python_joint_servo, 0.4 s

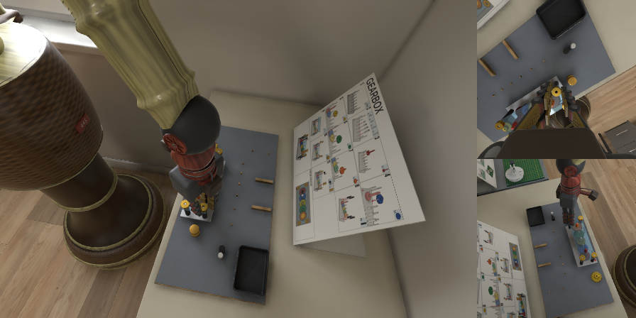R joints 20 34 34 82 0 30 15, 591 -209 98, -1 0 -100, -58 -82 0, 20. Torso joints 351. Base. Camera 661 -419 606, 0 57 -82, 99 8 6
arm.servo_j([0.356, 0.591, 0.593, 1.426, -0.005, 0.531, 0.264])
arm.gripper.move(0.020)
torso.move(0.351)
base.move(0.000, 0.000, 0.000)

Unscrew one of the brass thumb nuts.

arm.servo_j([0.358, 0.590, 0.595, 1.424, 0.004, 0.533, 0.813])
arm.gripper.move(0.035)
